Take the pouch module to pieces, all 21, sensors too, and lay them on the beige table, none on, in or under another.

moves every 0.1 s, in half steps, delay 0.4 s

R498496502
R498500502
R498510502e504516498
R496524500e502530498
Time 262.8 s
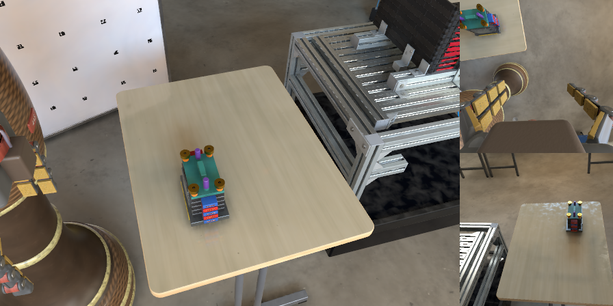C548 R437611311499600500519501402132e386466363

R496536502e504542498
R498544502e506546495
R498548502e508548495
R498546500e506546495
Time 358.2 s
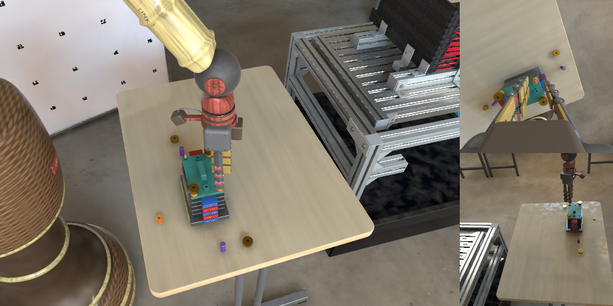C548 R496670385500600500488500401036e424523393

hold
R498518500502500500493
R498538500
R496542500
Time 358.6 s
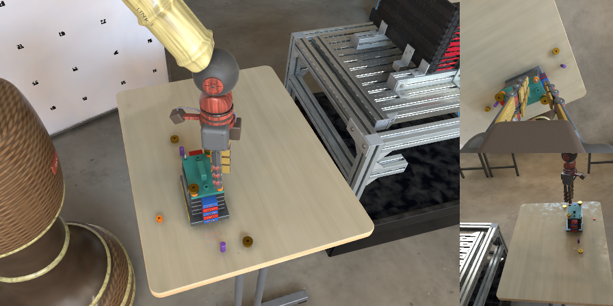C548 R496670385500600499488500401036e424523394

R500530502
R500514502
hold
hold
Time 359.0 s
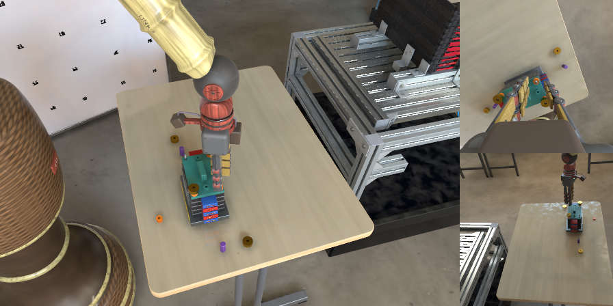C548 R495676385500600500488500401036e427528393

R496496500
hold
hold
R498496500500498500481
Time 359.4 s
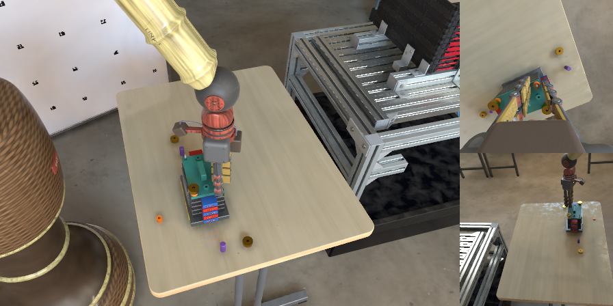C548 R496679385500600500488500401029e428529393

hold
hold
hold
hold
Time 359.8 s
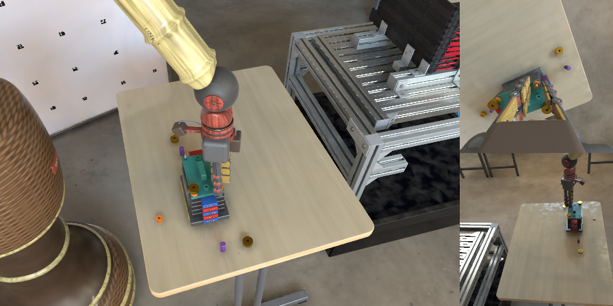C548 R496679385500600500488500401029e428529393

hold
hold
R498496500500500500496
R498492500498500500496
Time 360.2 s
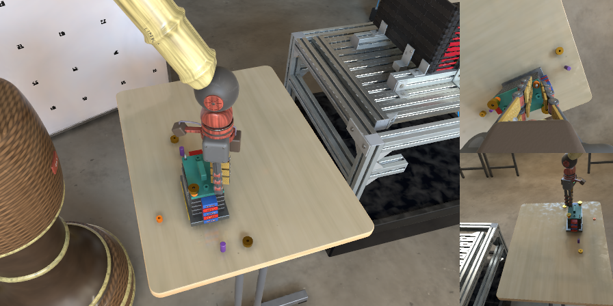C548 R496679385500600500489500401014e428529393

R498468500498500500505
R502442500500504500500
R524434497500518500500
R548446493500532500500
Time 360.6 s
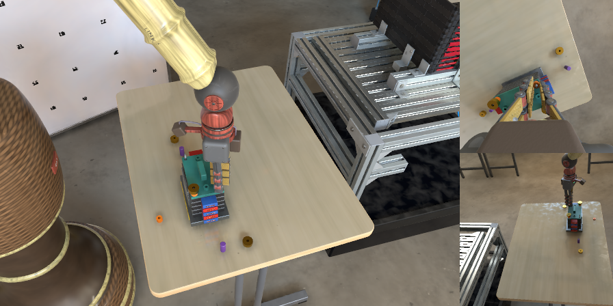C548 R496679385500600500489500401013e428529393

R579472489500544500500
R595500486502552500500
R585534487502556500500
R563560489500558498500
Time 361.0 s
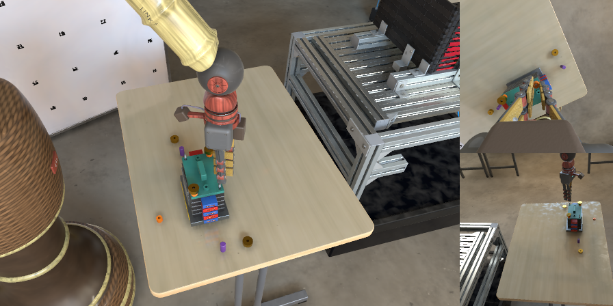C548 R501667384500600500476500403013e425524393

R532584495500560496500
R510596499500560496500
R498600500500556496500
R496594500500552496500
